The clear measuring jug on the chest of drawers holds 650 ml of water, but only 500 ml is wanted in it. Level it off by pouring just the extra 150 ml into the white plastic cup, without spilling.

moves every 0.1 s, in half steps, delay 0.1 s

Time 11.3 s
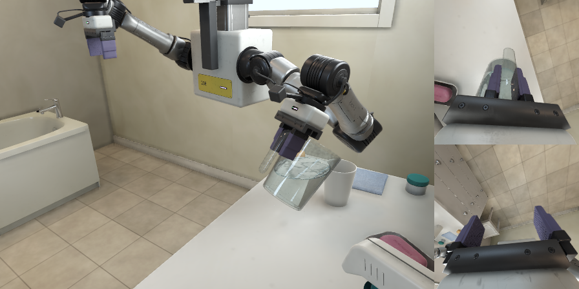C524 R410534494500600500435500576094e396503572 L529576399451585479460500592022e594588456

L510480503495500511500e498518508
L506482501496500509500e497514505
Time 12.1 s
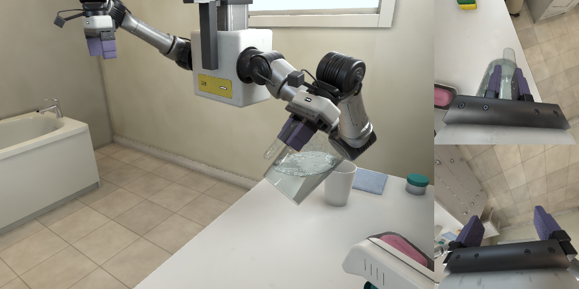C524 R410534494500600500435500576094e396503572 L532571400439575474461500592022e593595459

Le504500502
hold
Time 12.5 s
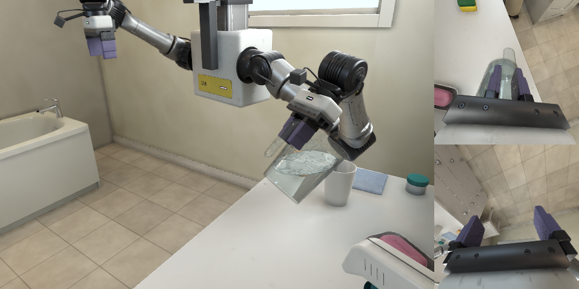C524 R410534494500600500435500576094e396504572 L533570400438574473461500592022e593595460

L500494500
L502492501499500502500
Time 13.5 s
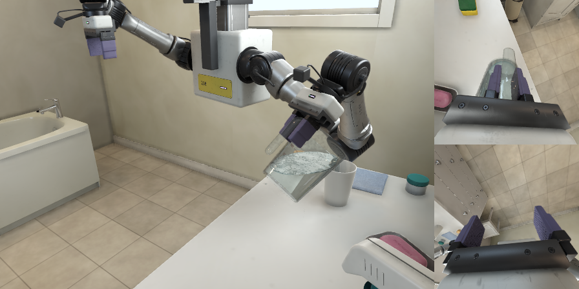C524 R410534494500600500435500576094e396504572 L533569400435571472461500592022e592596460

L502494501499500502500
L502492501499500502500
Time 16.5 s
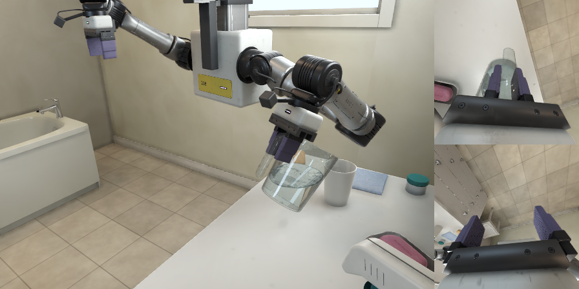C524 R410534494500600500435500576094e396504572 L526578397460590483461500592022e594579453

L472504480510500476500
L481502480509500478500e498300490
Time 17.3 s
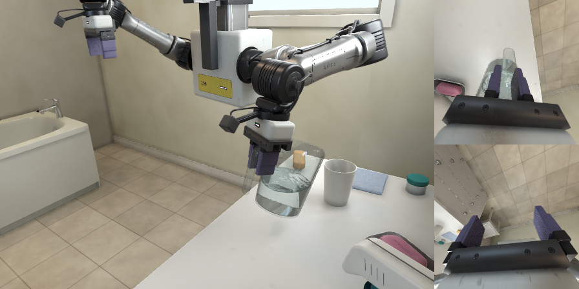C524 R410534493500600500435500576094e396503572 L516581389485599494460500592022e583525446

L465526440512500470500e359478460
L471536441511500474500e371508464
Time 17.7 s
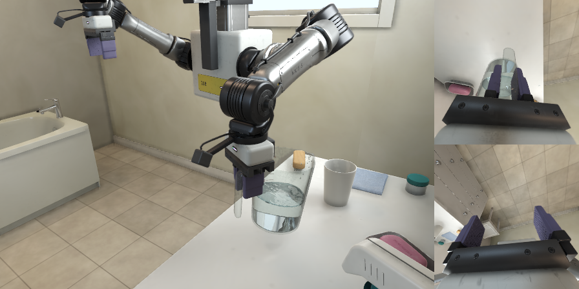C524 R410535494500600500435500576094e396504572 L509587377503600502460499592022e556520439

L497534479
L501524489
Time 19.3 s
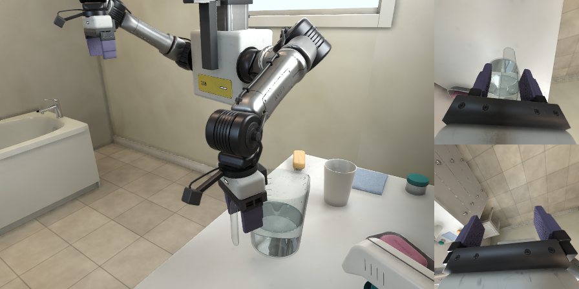C524 R410534493500600500435500576094e396504572 L507597372510599504460500592057e545526435

hold
hold
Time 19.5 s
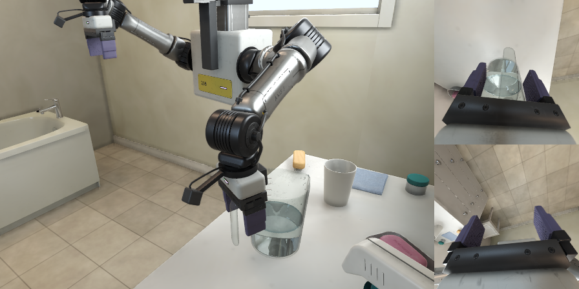C524 R410534493500600500435500576094e396504572 L508597372510599504460500592075e545526435

hold
hold
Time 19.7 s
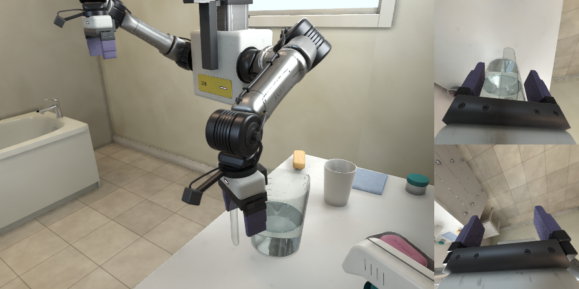C524 R410534493500600500435500576094e396504572 L507597372510599504460500592075e545526435

hold
hold
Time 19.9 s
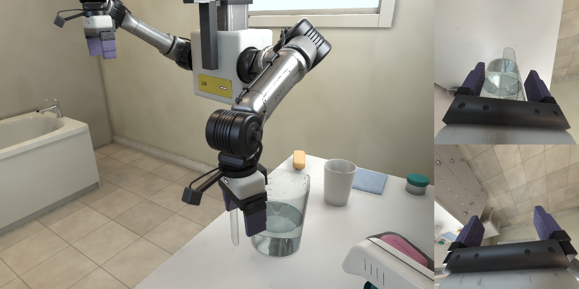C524 R410534493500600500435500576094e396504572 L507597372510599504460500592075e545526435

hold
L500498500
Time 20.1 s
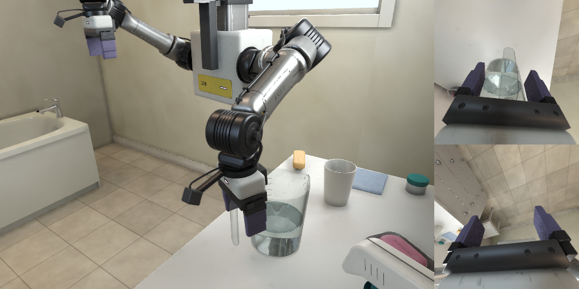C524 R410534493500600500435500576094e396504572 L507597372510599504460500592075e545526435

L498492499
L496478498499502502500
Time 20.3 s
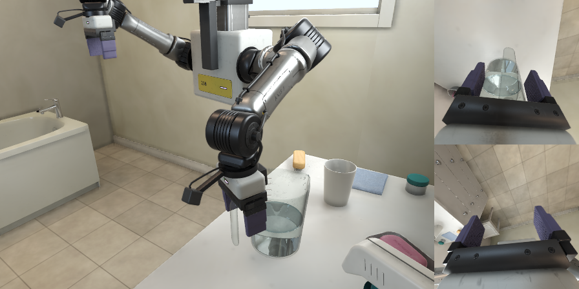C524 R410534493500600500435500576094e396504572 L507597372510599504460500592075e545526435

L495460497
L493444496500500500500
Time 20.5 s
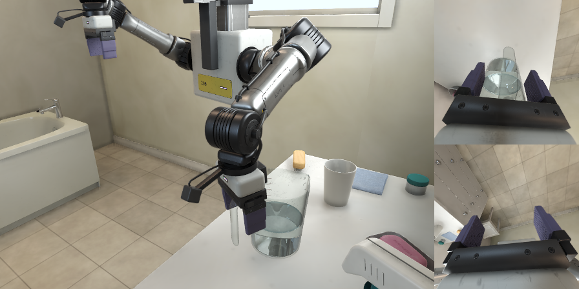C524 R410534493500600500435500576094e396504572 L507595372510599504461500592075e545525435

L487432494
L481422493
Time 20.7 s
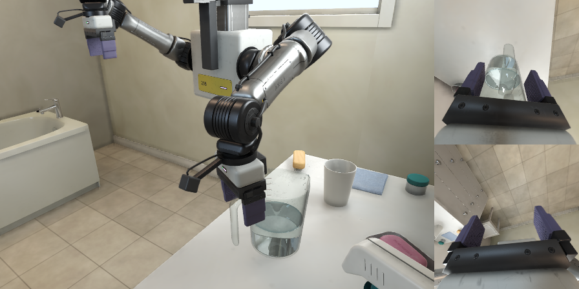C524 R410534493500600500435500576094e396504572 L507589372510599504461500592075e545523436

L478420491
L481432493
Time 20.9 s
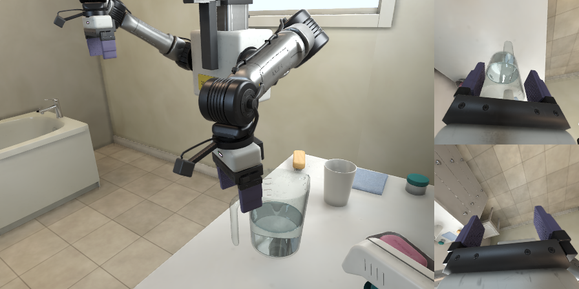C524 R410534493500600500435500576094e396504572 L505581371510599504461500592075e543521437

L487456494
L495480497
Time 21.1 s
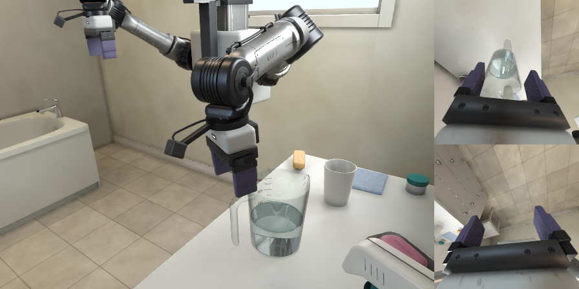C524 R410534493500600500435500576094e396504572 L502574370510599504461500592075e540519438

L498494499
hold
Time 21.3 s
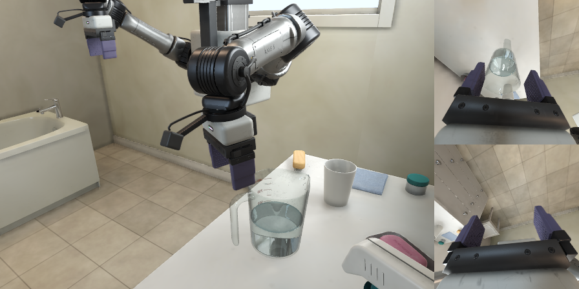C524 R410534493500600500435500576094e396504572 L502571370510599504461500592075e539518438

hold
hold
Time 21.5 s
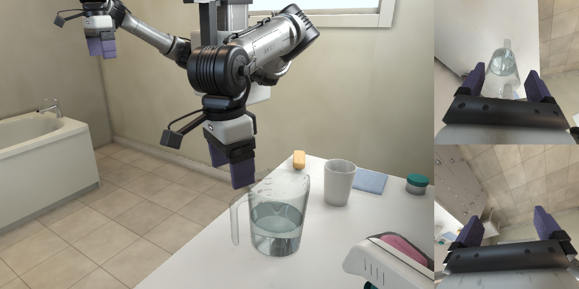C524 R410534493500600500435500576094e396504572 L502571370510599504461500592075e539518438

hold
hold
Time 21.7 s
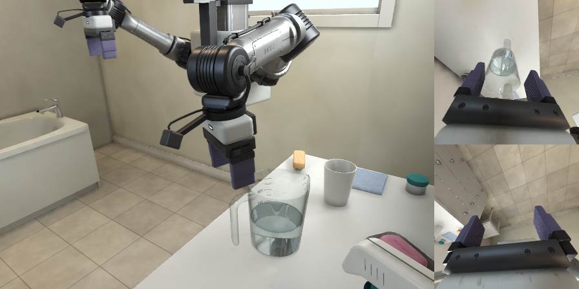C524 R410534493500600500435500576094e396504572 L502571370510599504461500592075e539518438

hold
hold
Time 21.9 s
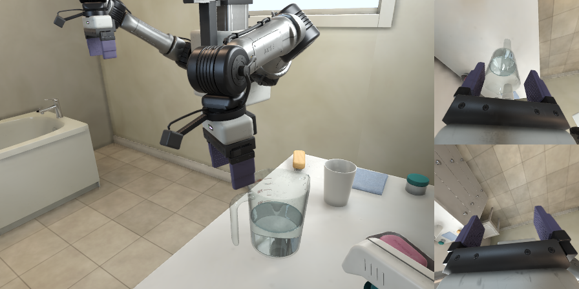C524 R410534493500600500435500576094e396504572 L502571370510599504461500592075e539518438

hold
hold
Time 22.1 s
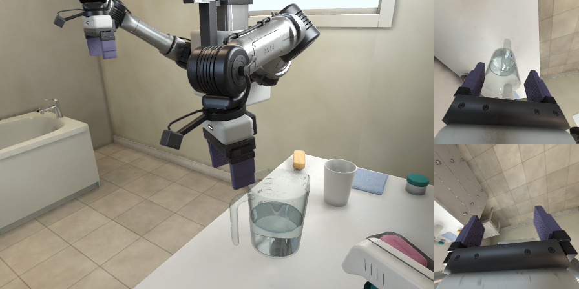C524 R410534493500600500435500576094e396504572 L502571370510599504461500592075e539518438

hold
hold
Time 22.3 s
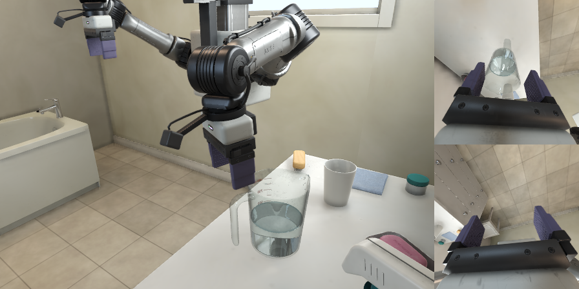C524 R410534493500600500435500576094e396504572 L502571370510599504461500592075e539518438

hold
hold
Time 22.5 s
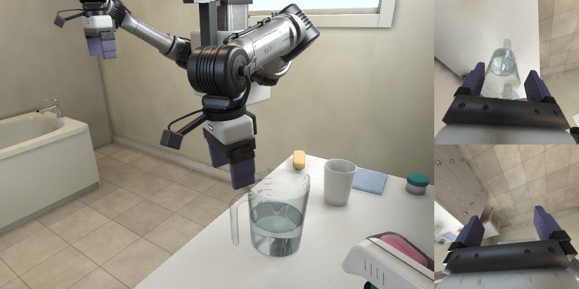C524 R410534493500600500435500576094e396504572 L502571370510599504461500592075e539518438

hold
hold
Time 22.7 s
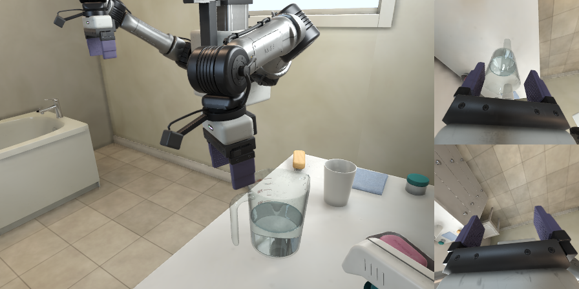C524 R410534493500600500435500576094e396504572 L502571370510599504461500592075e539518438

done
